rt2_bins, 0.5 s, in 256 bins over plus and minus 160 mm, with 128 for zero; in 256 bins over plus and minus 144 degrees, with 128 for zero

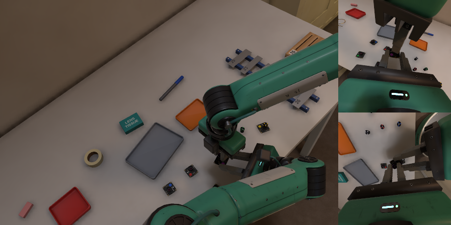R 613 -47 136, -2 2 -100, -100 -5 1, 14. L 592 -51 115, 82 33 -46, 37 -93 0, 31. Camera 360 204 870, 51 -26 -82, -62 -77 -13

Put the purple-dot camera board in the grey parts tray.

0 128 127 128 128 128 149 214 128 128 128 128 128 128 207
